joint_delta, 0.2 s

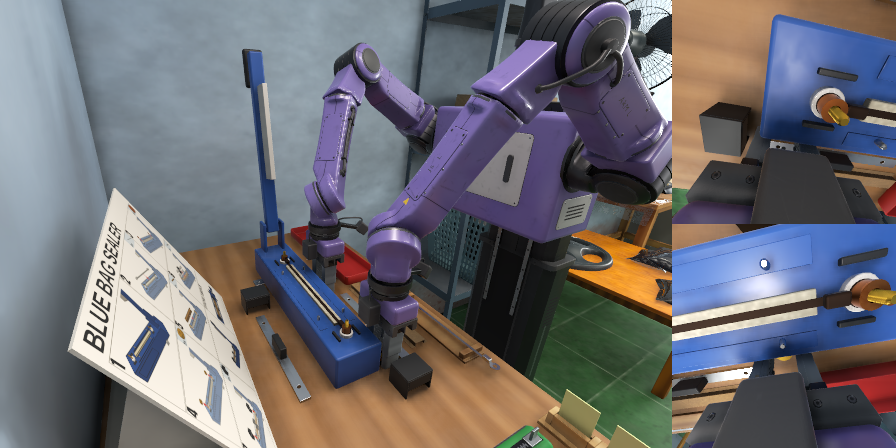R joints 127 4 27 101 -29 -43 60, 478 -97 815, 0 0 -100, 0 -100 0, 33. L joints 132 -4 15 102 -8 -36 37, 484 137 813, 0 0 -100, 0 -100 0, 33. Torso joints 705. Base. Camera 788 493 1231, -46 -81 -37, -87 49 3

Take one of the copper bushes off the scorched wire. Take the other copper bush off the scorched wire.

R538513511515524469509500 L541520515517496465512500 B500500500
